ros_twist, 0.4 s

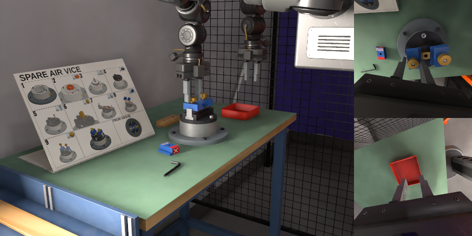R 438 -342 161, 0 0 -100, -99 12 0, 32. L 500 36 146, 0 0 -100, -38 -92 0, 35. Base. Camera -113 1111 427, 51 -81 -27, -85 -53 -2

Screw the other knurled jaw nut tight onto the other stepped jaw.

right_twist: {linear: {x: 0.000, y: 0.000, z: 0.000}, angular: {x: 0.00, y: 0.00, z: 0.00}}
right_gripper: {position: 0.032}
left_twist: {linear: {x: 0.000, y: 0.000, z: -0.001}, angular: {x: 0.00, y: 0.00, z: -0.04}}
left_gripper: {position: 0.013}
cmd_vel: {linear: {x: 0.000, y: 0.000}, angular: {z: 0.000}}
